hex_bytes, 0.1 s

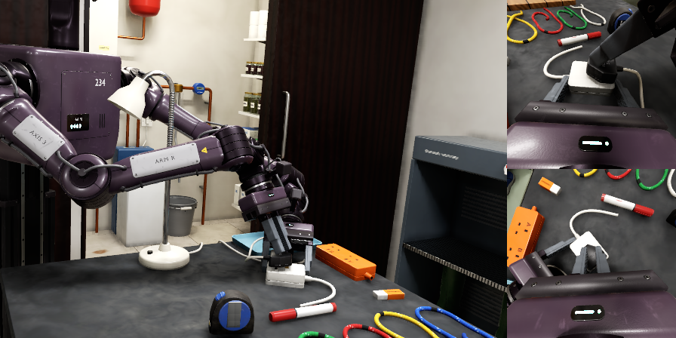R 87 353 999, 43 83 -34, -62 0 -78, 14. L 102 407 1020, -8 45 -89, -100 -1 8, 80. Camera 429, 2 19 98, 100 -8 0

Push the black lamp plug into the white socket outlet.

7D8801831800800800DEC8058077FF8008008005D4
